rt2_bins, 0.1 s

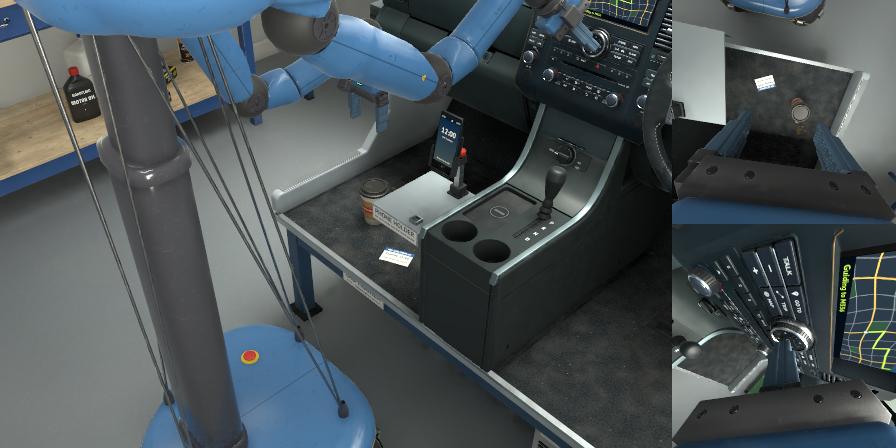R 790 -266 375, 54 -45 -71, 75 -14 65, 0. L 527 151 131, 0 0 -100, 0 100 0, 88. Base. Camera -523 -1055 1051, 48 62 -61, 77 -64 -5

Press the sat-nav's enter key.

0 126 128 129 128 128 128 255 128 128 128 128 128 128 17 128 128 128
